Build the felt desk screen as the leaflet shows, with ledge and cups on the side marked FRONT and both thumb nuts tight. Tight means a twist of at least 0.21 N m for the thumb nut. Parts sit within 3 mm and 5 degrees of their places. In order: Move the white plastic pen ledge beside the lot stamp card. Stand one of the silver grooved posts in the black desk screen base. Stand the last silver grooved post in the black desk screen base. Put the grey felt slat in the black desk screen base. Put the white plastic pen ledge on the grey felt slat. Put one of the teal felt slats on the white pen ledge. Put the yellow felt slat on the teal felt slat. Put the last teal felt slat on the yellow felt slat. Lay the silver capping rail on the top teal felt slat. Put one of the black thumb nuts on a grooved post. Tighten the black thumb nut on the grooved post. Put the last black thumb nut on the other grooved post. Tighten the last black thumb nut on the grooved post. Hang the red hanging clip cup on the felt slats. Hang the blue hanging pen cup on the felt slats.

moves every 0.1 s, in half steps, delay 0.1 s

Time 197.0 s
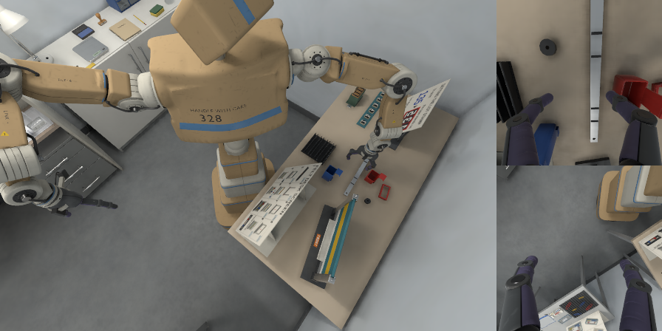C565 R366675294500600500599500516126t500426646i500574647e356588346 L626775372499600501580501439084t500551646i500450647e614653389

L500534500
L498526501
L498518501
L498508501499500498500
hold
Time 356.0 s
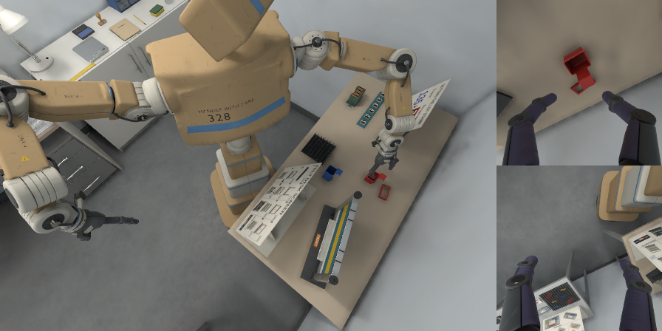C565 R386675279500600500595500532126t500426646i500574647e368587329 L642755353524594478588488545072t500544646i500456646e616648407

L504524518487466504500
L503522516487466506500
L502518513489470505500
L501514511491474504500
L500508509495484503500
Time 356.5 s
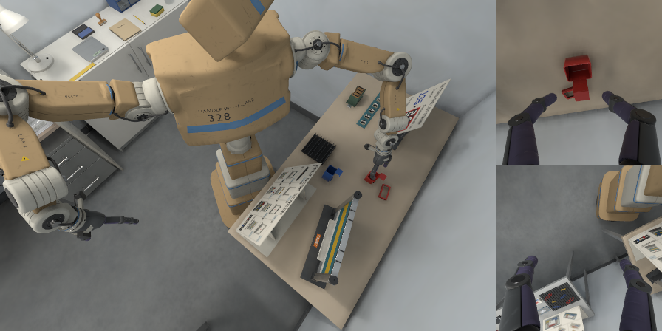C565 R386675279500600500595500532126t500426646i500574647e368587329 L644761357527593475571498571072t500544646i500456646e615652408

L500502504496492502500
L499500503
hold
hold
hold
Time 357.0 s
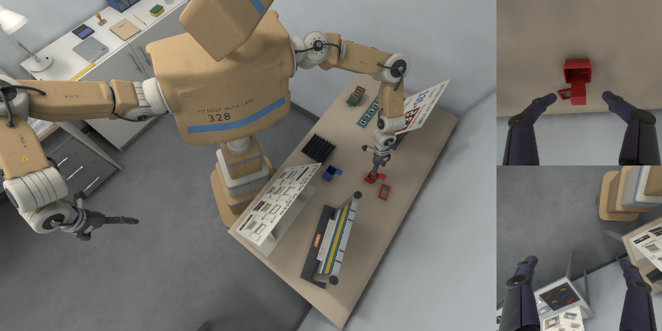C565 R386675278500600500595500532126t500426646i500574647e368587329 L644762358528593475567500575072t500544646i500456646e615652408

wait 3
L498516501499500498500
L497536499e491526473
L496544500e489530468
L497540499
L498540501
